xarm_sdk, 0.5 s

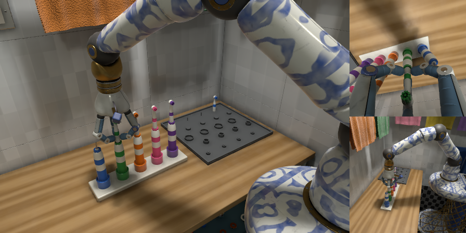R 538 275 155, 1 0 -100, 71 71 1, 15, tips 0 -16 131, 13 8 131, -13 8 131. Base. Camera -53 477 567, 72 -48 -50, -56 -83 -2
arm.set_servo_cartesian([537.7, 275.1, 154.7, 179.5, 0.2, 134.9])
arm.set_gripper_position(91)
arm.move_thumb(0.0, -16.4, 131.1)
arm.move_index(13.4, 7.5, 131.0)
arm.move_middle(-13.0, 7.7, 131.3)
base.move(0.0, 0.0, 0.0)

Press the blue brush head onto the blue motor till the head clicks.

arm.set_servo_cartesian([538.8, 275.5, 213.5, 179.5, 0.2, 134.9])
arm.set_gripper_position(180)
arm.move_thumb(0.0, -23.3, 132.0)
arm.move_index(19.5, 11.6, 132.1)
arm.move_middle(-19.8, 11.5, 132.2)
